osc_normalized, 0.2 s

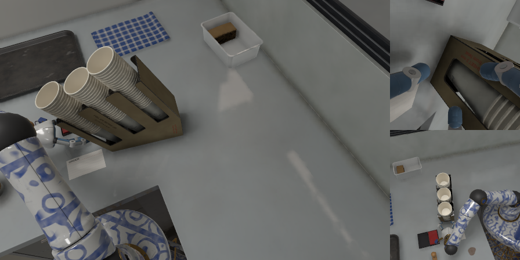R 394 329 70, 58 -65 -49, 22 -46 86, 63, tips 0 -40 146, 35 20 146, -34 20 147. Base. Camera 114 -208 831, 48 20 -86, 35 -94 -3

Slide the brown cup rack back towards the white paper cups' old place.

[0.003, -0.038, -0.002, -0.029, 0.029, 0.021, 0.10, 0.000, 0.000, 0.000, 0.000, 0.000, 0.000, 0.000, 0.000, 0.000, 0.000, 0.000, 0.000]
